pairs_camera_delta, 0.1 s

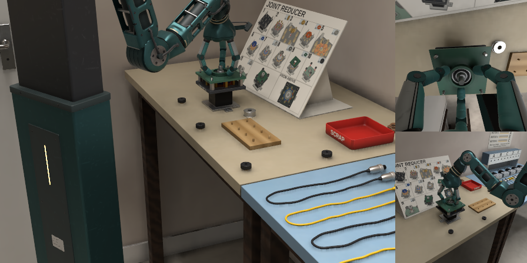R 67 -187 1812, 3 92 38, -20 38 -90, 53, tips 0 -34 153, 31 18 152, -30 17 152. Base. Camera 1477, -3 -93 -38

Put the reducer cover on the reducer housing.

position x=-1 y=-3 z=-2 grip=+11 thumb thumb_x=+0 thumb_y=-7 thumb_z=+0 index index_x=+5 index_y=+3 index_z=+0 middle middle_x=-6 middle_y=+3 middle_z=+0 | base forward=+0 left=+0 turn_left=+0.0
